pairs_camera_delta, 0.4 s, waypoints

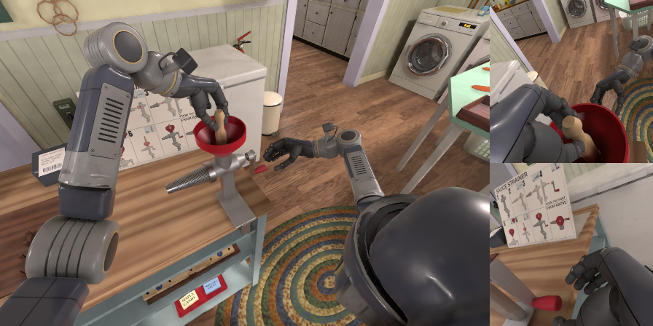R 90 -5 731, -78 63 3, -48 -62 62, 44, tips 15 17 124, 21 76 125, 4 76 125, -12 77 122, -28 79 109. L -63 -94 519, 30 72 63, -49 68 -55, 9, tips 15 -35 124, 24 -61 125, 6 -57 125, -10 -43 56, -22 -41 51. Base. Camera 596, 0 -70 -71

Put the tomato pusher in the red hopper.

R: position x=+0 y=+0 z=+0 grip=+1 thumb thumb_x=+0 thumb_y=+0 thumb_z=+0 index index_x=+0 index_y=+0 index_z=+0 middle middle_x=+0 middle_y=+0 middle_z=+0 ring ring_x=+0 ring_y=+0 ring_z=+0 little little_x=+0 little_y=+0 little_z=+0 | L: position x=+0 y=+3 z=+2 rotation rx=-0.4 ry=+0.4 rz=-0.4 grip=-1 thumb thumb_x=+0 thumb_y=+1 thumb_z=+0 index index_x=+0 index_y=-1 index_z=+0 middle middle_x=+0 middle_y=-1 middle_z=+0 ring ring_x=+0 ring_y=+0 ring_z=+0 little little_x=+1 little_y=+1 little_z=+1 | base forward=+0 left=+0 turn_left=+0.0
